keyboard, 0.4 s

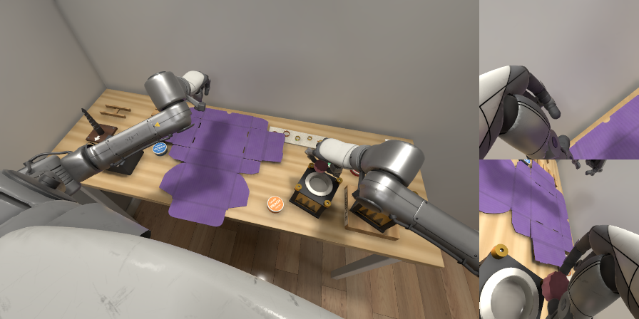R 243 563 354, 11 96 25, -73 -9 67, 21, tips 15 25 122, 17 76 124, 7 48 68, -11 46 61. L -122 516 595, 5 95 31, -31 31 -90, 14, tips 16 -29 122, 18 -72 124, 6 -47 80, -11 -44 71. Base. Head 24 56. Camera 1510, 0 83 56, 100 0 0

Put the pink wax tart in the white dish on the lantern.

R> d2 f14 s25 k2 q11 l4 x15 L> x1
